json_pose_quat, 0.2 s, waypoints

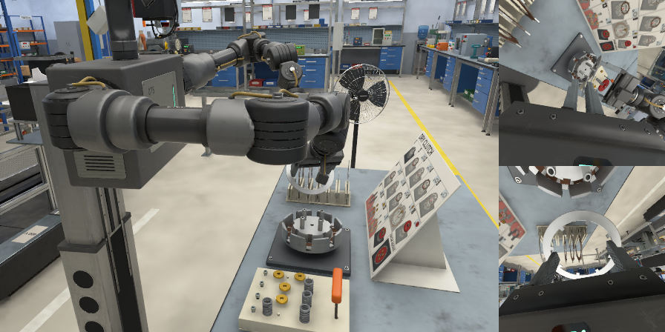R 509 90 195, -20 66 -73, -96 -29 0, 89. L 485 197 261, 24 -58 -78, 39 -68 62, 14. Base. Camera 493 -869 575, -15 92 -36, 99 15 -2
{"right": {"position": [0.509, 0.090, 0.195], "rotation": [0.221, -0.745, 0.555, 0.296], "gripper": 0.089}, "left": {"position": [0.485, 0.197, 0.261], "rotation": [0.330, 0.914, 0.231, 0.047], "gripper": 0.014}, "base": [0.000, 0.000, 0.000]}

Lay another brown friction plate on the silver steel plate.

{"right": {"position": [0.511, 0.068, 0.179], "rotation": [0.169, -0.768, 0.573, 0.229], "gripper": 0.092}, "left": {"position": [0.484, 0.237, 0.248], "rotation": [0.238, 0.896, 0.374, 0.034]}}
